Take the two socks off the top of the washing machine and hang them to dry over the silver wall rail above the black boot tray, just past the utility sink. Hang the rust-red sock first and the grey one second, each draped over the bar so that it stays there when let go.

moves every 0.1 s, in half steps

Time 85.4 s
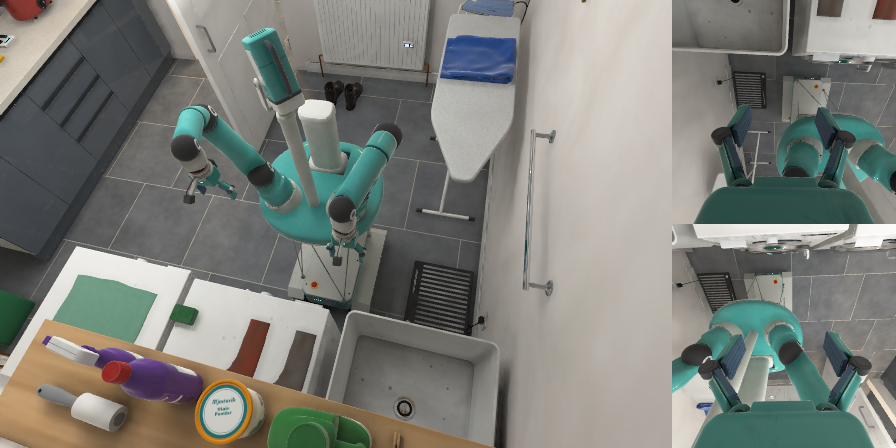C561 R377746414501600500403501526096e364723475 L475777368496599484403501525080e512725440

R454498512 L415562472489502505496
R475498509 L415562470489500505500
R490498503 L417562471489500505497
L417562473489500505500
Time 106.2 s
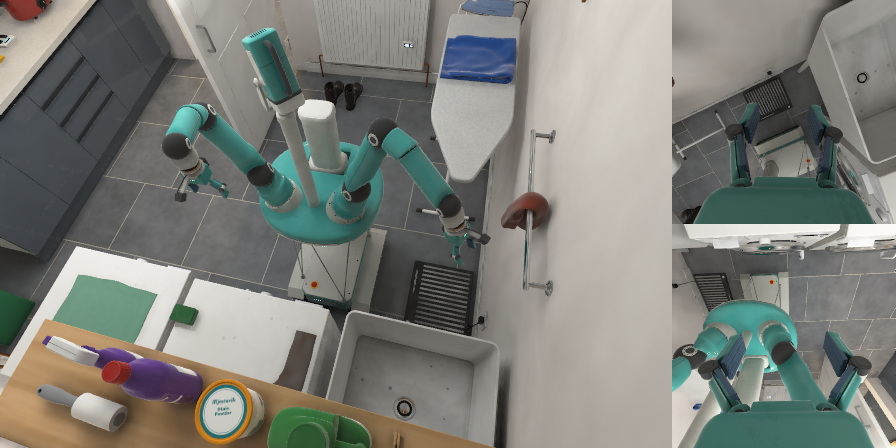C561 R372746416500600500403500526096e363724477 L573800377532591473434501425063e510723444

L421512425500526502500
L415514430499526504500
L410518435500524502500
L409522443498524502500
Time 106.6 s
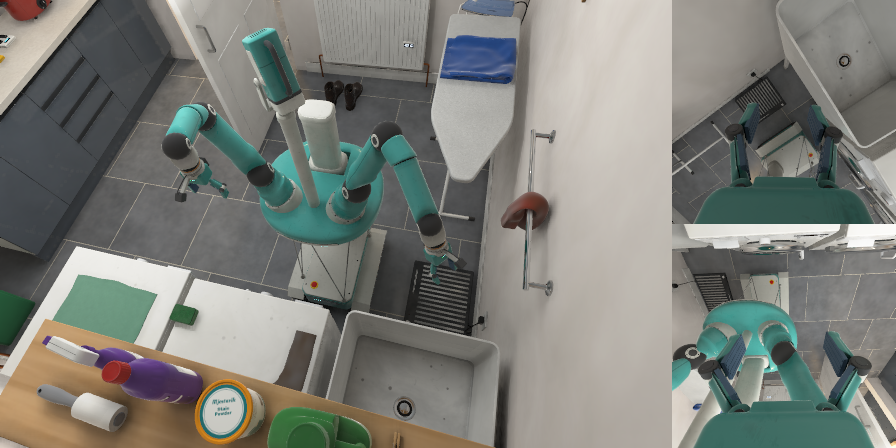C561 R372746416500600500403500526096e363724477 L555803361526591469421501438063e513724441

L406524451498524502500
L401526456500524502500
L400526462500524502500
L399528468500524502500
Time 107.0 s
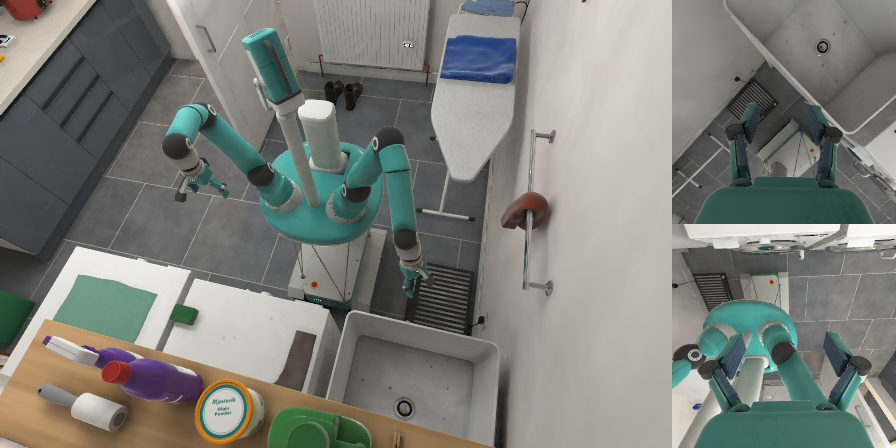C561 R372746416500600500403500526096e363724477 L533809351520591464412501453063e514725437

L399530472500522502500
L397532474500522502500
L396532476500522502500
L398530476500522502500
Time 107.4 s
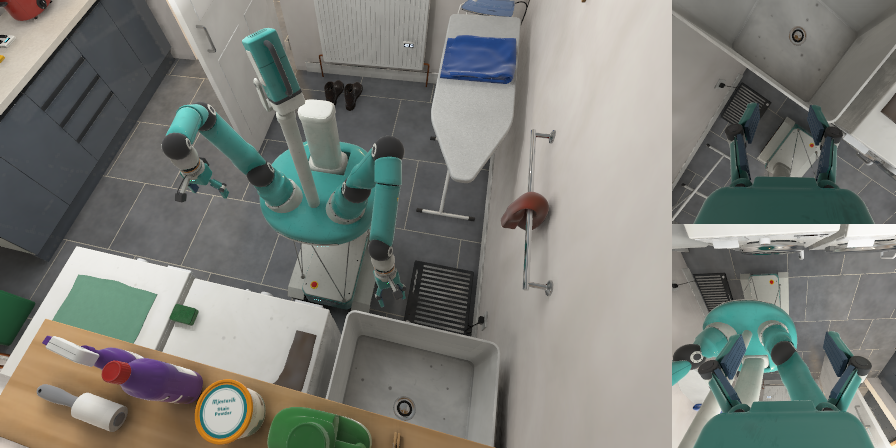C561 R372746416500600500403500526096e363724477 L508817344513592462404501470063e513727429

L399530474500522502500
L398530476500522502500
L400532477500522502500
L400532475498522502500
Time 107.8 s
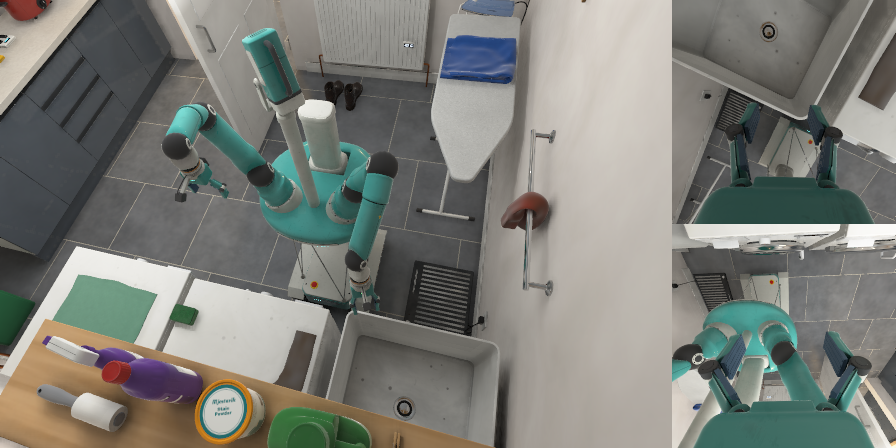C561 R372746416500600500403500526096e363724477 L486824339506592460401500486063e508729417

L400534475498520500500
L400536477500520500500
L402540477500522502500
L406544477498522502500
